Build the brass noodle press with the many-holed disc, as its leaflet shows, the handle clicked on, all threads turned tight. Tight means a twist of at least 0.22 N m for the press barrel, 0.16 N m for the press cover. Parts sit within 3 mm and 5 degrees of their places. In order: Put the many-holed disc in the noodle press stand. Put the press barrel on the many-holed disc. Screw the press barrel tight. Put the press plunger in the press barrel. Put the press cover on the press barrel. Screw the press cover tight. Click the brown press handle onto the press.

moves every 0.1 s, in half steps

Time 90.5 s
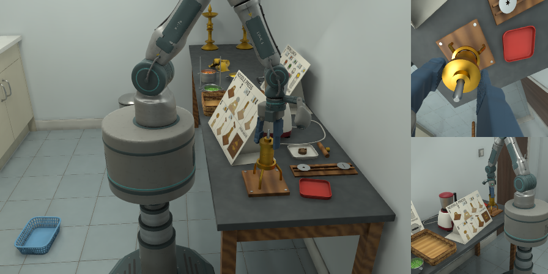C527 R560664553504599490572490431058e507520571

R474500486499592501500
R474500491498584503500
R478500495498566504500
R482498498499542502500
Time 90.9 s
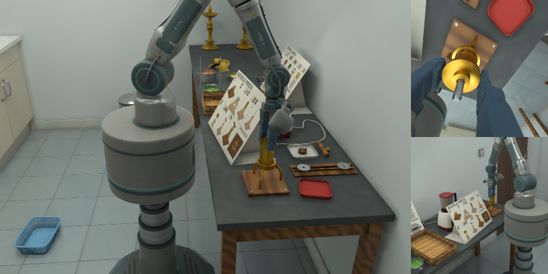C527 R557664551498599490524491403058e507521570

R488498499500520502500
hold
R494498501
hold
R494498501500498500512
hold
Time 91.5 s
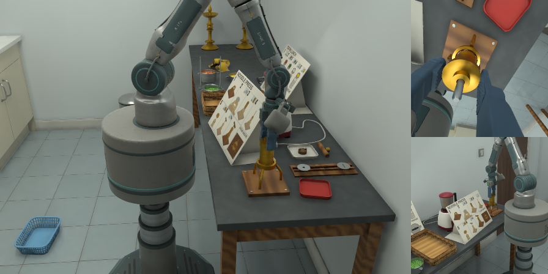C527 R556664551497599490518491402058e507521570

hold
hold
R500498502498494500500
R504498500498480500500
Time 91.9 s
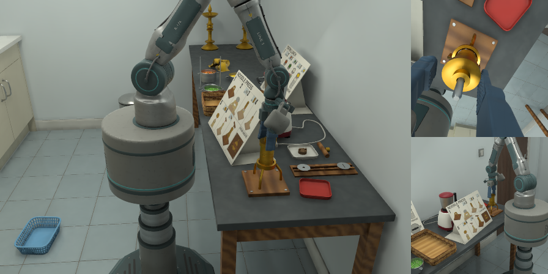C527 R556664551497599490519491402070e507521570

R512498502500456500500
R519498506502426500500
R521498513500404500500
R519498520501398498500
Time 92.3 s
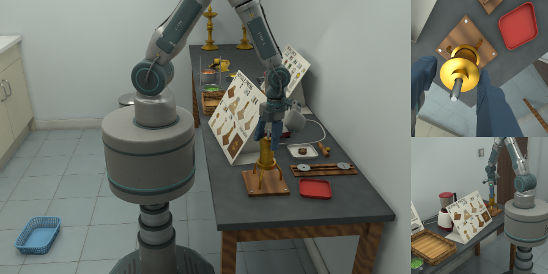C527 R559664551501599489558491419070e507521571

R516496525501396498500
R511496528501396499500
R505498529502396499500
R499498530501396497500
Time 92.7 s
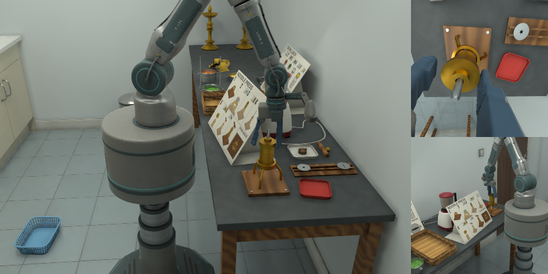C527 R563664558509599494599491494070e507520572

R494496531502396498500
R490496529502398498500
R483498526502396501500
R478498523502396501500
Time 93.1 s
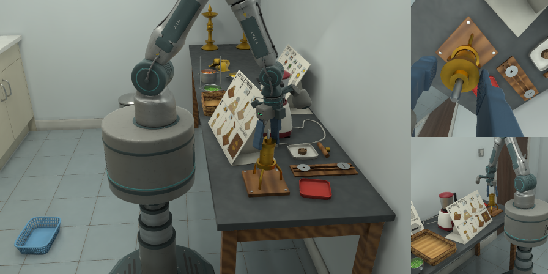C527 R561664563511599501580490559070e505519572

R475496519501396498500
R472496514502396499500
R468498509501396502500
R467498503501396502500
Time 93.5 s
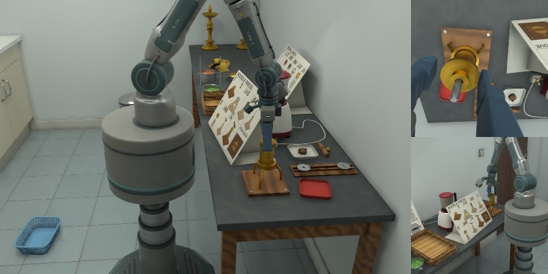C527 R555664567506599509505491599070e504519572

R469498498502396500500
R471498492502396500500
R477498487500408500500
R487498489500440500500
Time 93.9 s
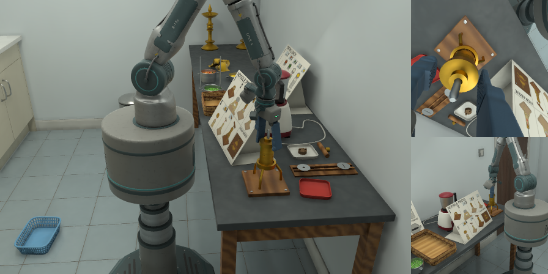C527 R550664565498599511435491575070e503519570

R496498492499472502476
R497498497499490502500
R497498500
hold
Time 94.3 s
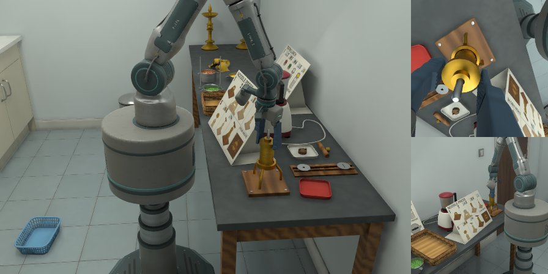C527 R549664564496599510425491566058e504519570

hold
hold
R499498501500510500500
R503498506500534500500
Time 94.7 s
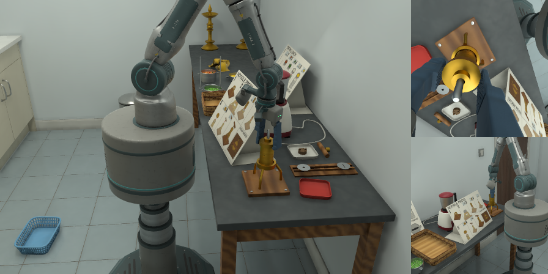C527 R549664564497599510427491568058e504519570

R510498509500558500500
R516498509500580500500
R520498509500594500500
R522498504500598500500
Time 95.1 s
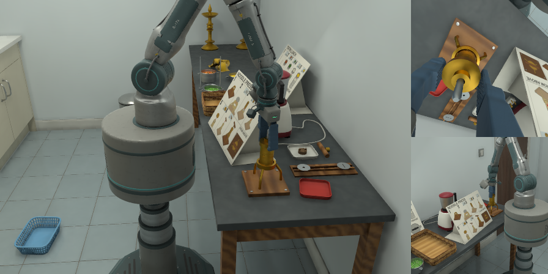C527 R553664566502599510475491596058e504519571

R522498500500600498500
R522498494500600498500
R520498490500598498500
R517498484499598498500
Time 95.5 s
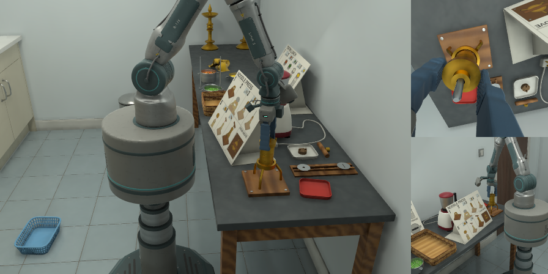C527 R559664565509599506547490588058e505519572

R514498481499600498500
R511498479499600499500
R505498476497598500500
R500498476497598501500
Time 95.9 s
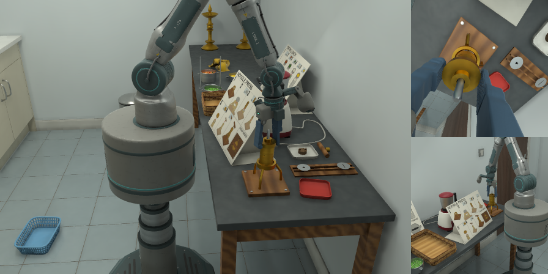C527 R562664561511599499594490532058e506520572

R496498474498598499500
R492498475498598500500
R487498477498594500500
R484498482498584501500
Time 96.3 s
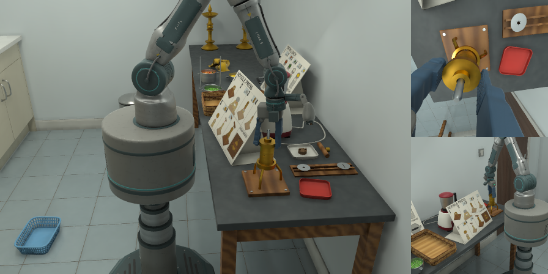C527 R562664555507599492591490461058e506520571

R484498486498570501500
R485498489498556501500
R485498492499548501500
R486498495499544501500
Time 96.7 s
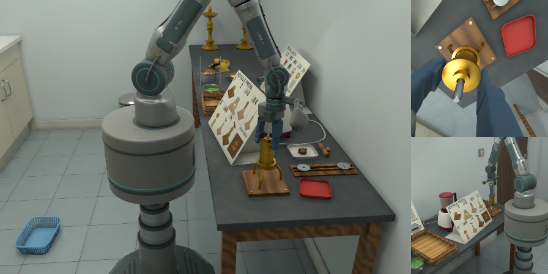C527 R560664553504599490569490428058e507520571

R485498496499540502500
R487498498499538502500
R488498500500532500500
R491500500498520499500
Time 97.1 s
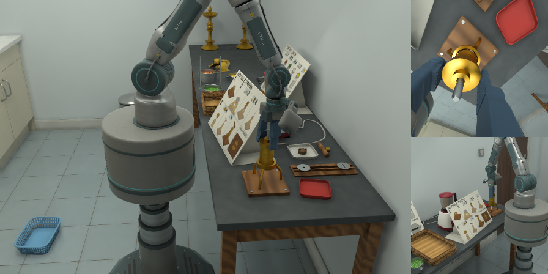C527 R558664552499599490546491411059e507521570

R493500501
hold
hold
R495500502498504499513
hold
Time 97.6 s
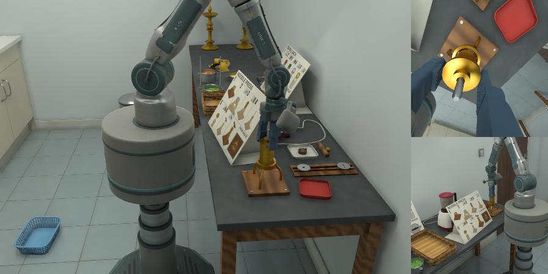C527 R558664551499599490544491410058e507521570

hold
hold
R497488503500500500500
R498458499
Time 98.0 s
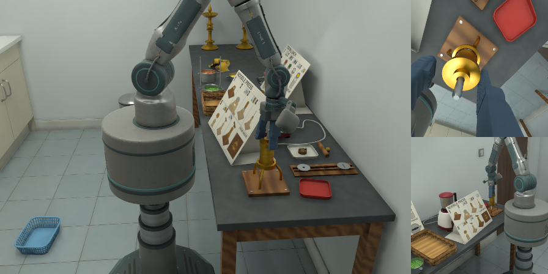C527 R557662551499599489542491410071e507520570

R503424499500496500500
R506400502500488500500
R520406519502468501460
R546444550504434502500
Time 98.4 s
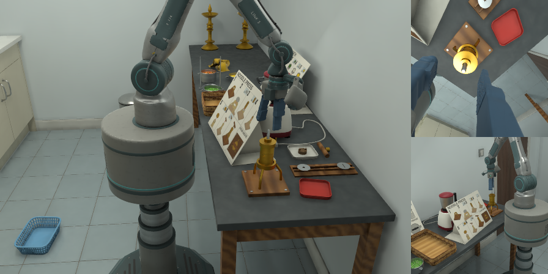C527 R561643554502600490558491419062e494513574

R567486574504408500500
R575512584504400501500
R570520585506400500500
R564524585506400499500
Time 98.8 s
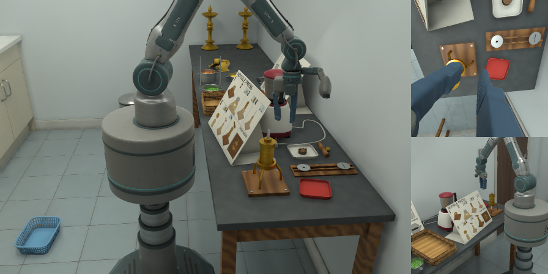C527 R577646572505600495598494480031e502517579

R560528587508398497500
R557532587508398499500
R554534585506398498500
R549534584507398498500
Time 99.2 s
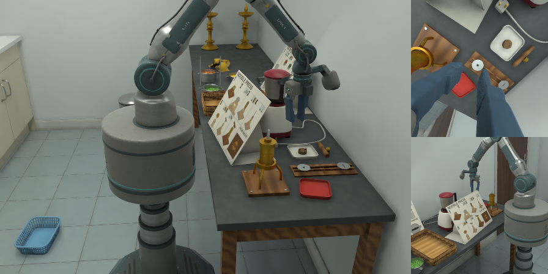C527 R588652588505600502589494546031e514524585

R545536583507396499500
R544538579506396499500
R543540575506396497500
R540542572506396499500
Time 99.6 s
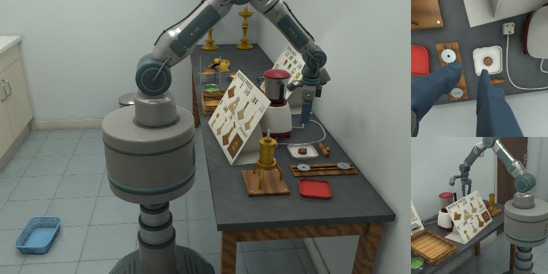C527 R599661607500600508521492598031e525535592

R536544567506394500500
R537546563506394499500
R538546557504396498500
R539548552504396499500
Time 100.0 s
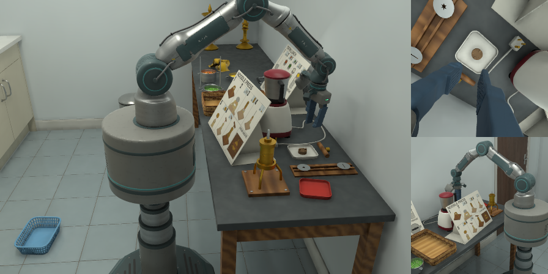C527 R608671620493599508444490582031e536549599

R540550549503396499500
R539552542503398500500
R537554537503404497500
R533556526503412498500
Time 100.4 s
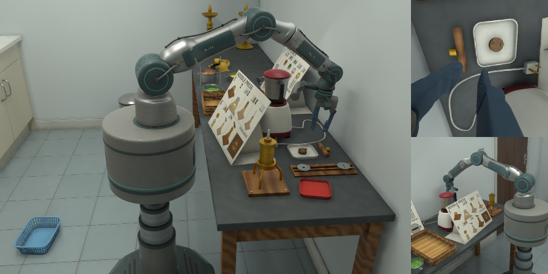C527 R617683629489599502403489521031e544568607

R524550516502430499500
R512542506502458498500
R502530500500480498500
R498512498500492498500
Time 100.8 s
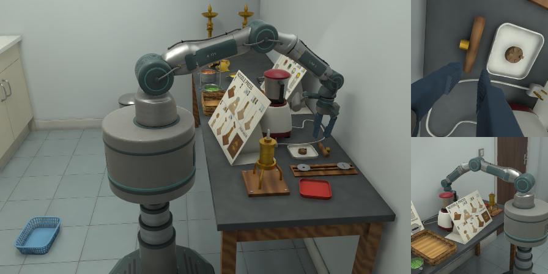C527 R620692631489599499401489492031e548579609

hold
R498498498
hold
R500502494
